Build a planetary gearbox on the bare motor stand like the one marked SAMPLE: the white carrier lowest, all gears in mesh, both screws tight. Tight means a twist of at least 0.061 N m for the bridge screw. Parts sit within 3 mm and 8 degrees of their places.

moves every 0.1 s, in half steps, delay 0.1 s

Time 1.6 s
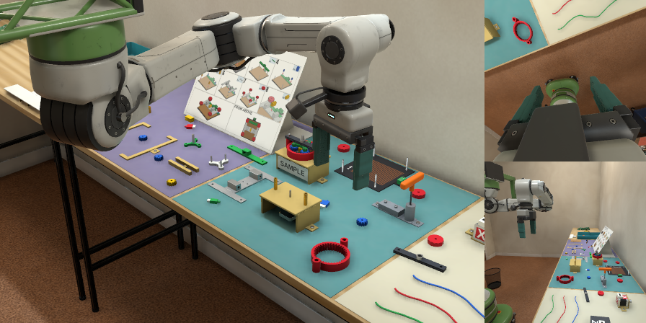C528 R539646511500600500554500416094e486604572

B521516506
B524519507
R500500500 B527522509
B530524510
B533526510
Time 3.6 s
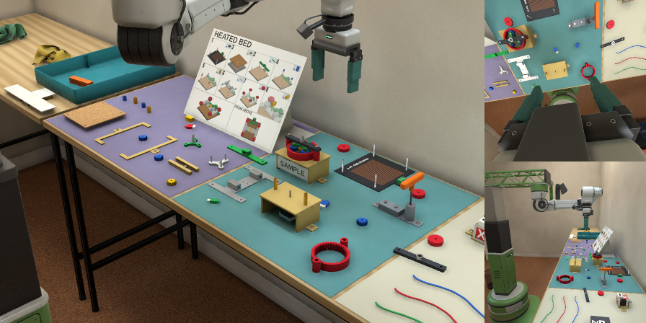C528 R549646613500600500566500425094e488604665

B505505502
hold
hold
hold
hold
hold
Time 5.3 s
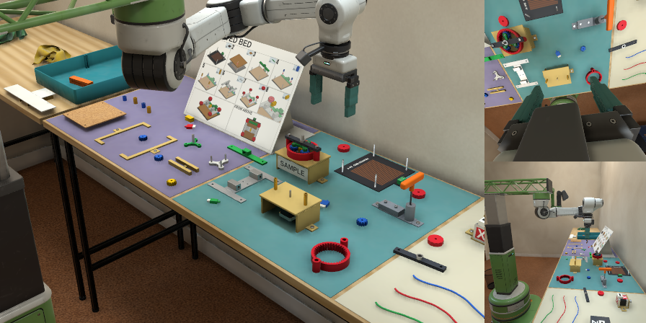C528 R548664616500600500566500425094e488621670

R499524499e501528501
Re500516500
R500502500
hold
hold
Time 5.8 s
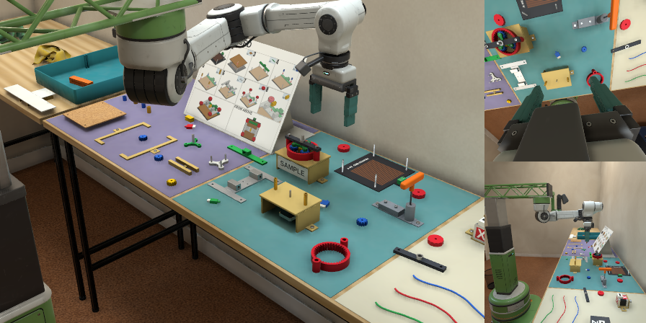C528 R548668616500600500566500425094e488627670

hold
R497500500
R486508512500494500500e478488509
R473518527500488500500e457482517
R452528546500480500500e432496524
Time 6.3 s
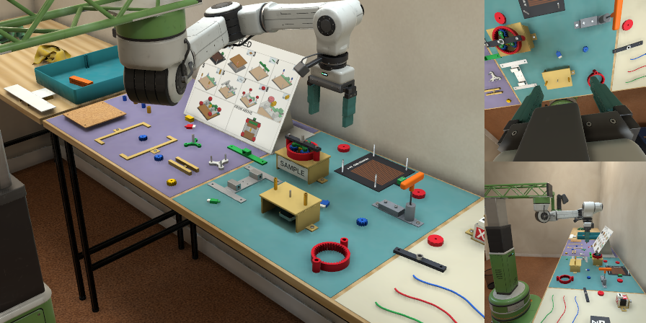C528 R545670619500600500569500428094e483625671

R439538558500472500482e411518529
R431546567500468500500e396548527
R428546569500468500500e393568519
R428548572500468500500e390562510
R429548571500468500500e388542503
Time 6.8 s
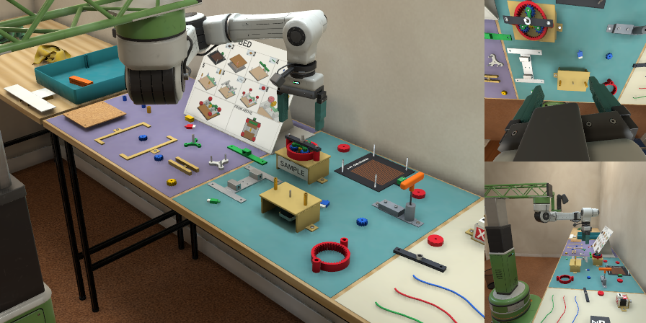C528 R529681634500600500585500447086e463633676

R428548569500468500500e388516498
R428548569501470501500e389508493
R428548569501470501500e397516484
R428550569500468500500e400526476
R428550569500468500500
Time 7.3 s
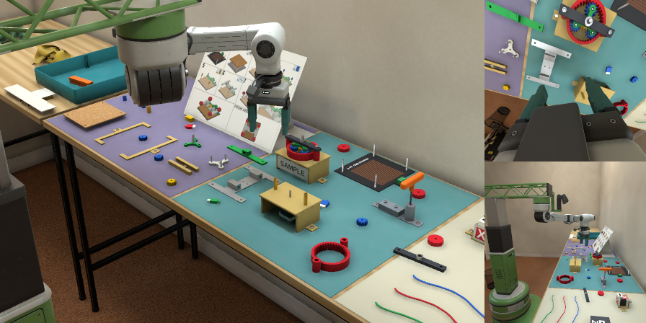C528 R510694652500600500596500473076e433640674

R428550569500468500500
R431550569500468500500
R431552569500468500500e429518465
R429554568501470501500e438518464
R431554567501470501500e445528463
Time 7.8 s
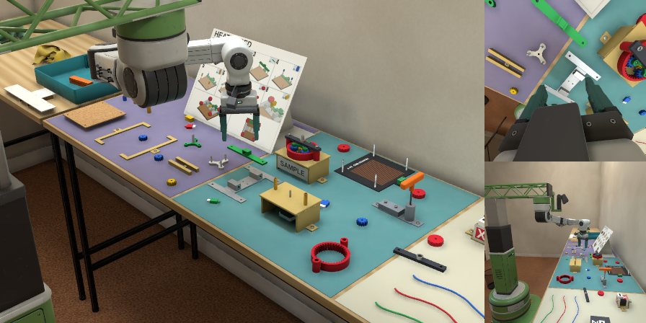C528 R489709672500600500600500505076e407649663

R437554562500472500500e457544461
R446554553500476500500e468536467
R462544536500484500500e481526477
R478532521501490501500e491514489
R491516510
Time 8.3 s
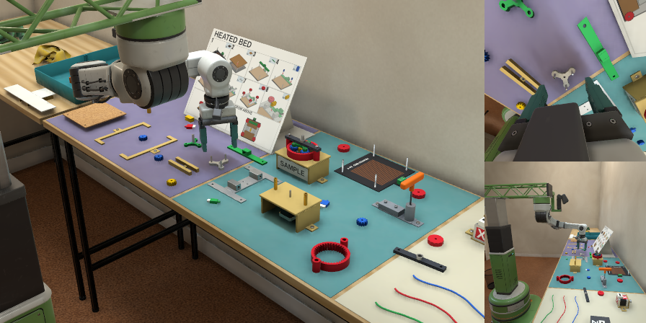C528 R477721683500600499597500523076e400656656

hold
R500498500500500500500
hold
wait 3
R501516499
R501532499500502500500
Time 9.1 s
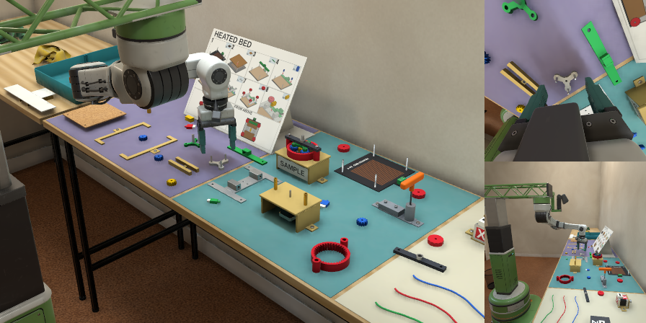C528 R476722684500600500597500524076e399657656

R501540499
R503538500
R501534499
R501528499
R500514500
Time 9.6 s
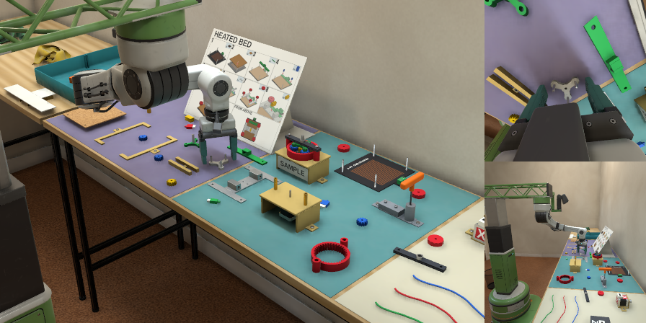C528 R477732684500600500597500523076e401662654

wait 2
R500500500500500500460
R500500500500500500460
R500500500500500500460
hold
R499498499500500500460
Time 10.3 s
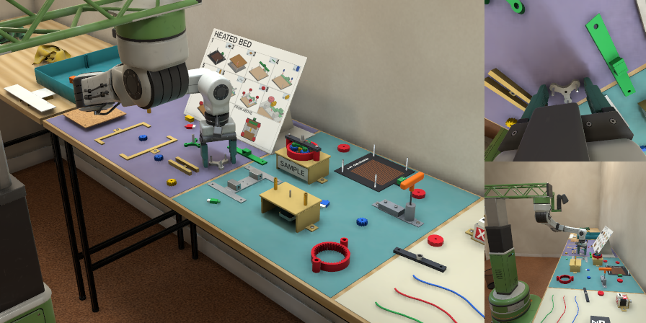C528 R477734684500600500597500524067e401663654

R499498499500500500460
R500500500500500500490
R500500500500500500490
R500500500500500500490
R500498500
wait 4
R501482499
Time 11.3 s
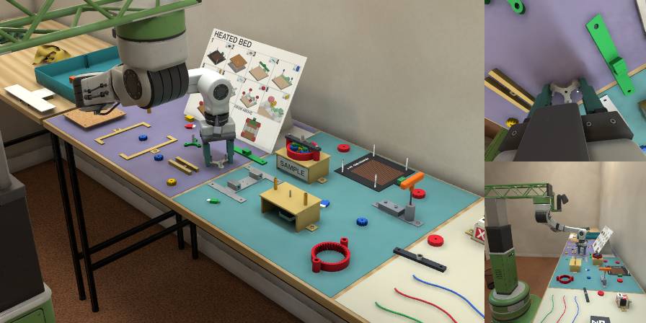C528 R477734684500600500597500524057e401663654

R504464493e496478507
R516452474
R532448451
R544452432
R549456420500502500500e529492521
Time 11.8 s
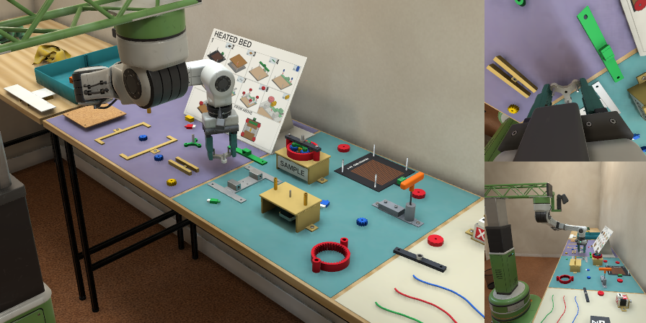C528 R482723677500600500597500524057e402659657

R554460414
R556464413
R556468413
R554472411e568508527
R556474410e578508528
